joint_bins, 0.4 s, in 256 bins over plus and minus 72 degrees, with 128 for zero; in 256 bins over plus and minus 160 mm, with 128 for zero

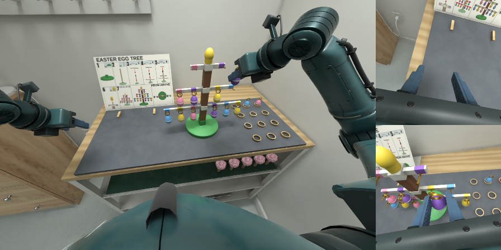R joints 63 52 -32 123 59 -94 39, 504 -236 1159, 73 14 -67, 19 -98 0, 29. L joints 68 78 -63 122 65 -72 45, 478 339 1026, 57 0 -82, -1 -100 0, 56. Torso joints 409. Base. Camera 110 -12 1340, 71 -10 -70, -14 -99 0

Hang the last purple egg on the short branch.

132 120 123 128 123 124 133 0 128 128 128 128 128 128 128 130 128 128 128 128
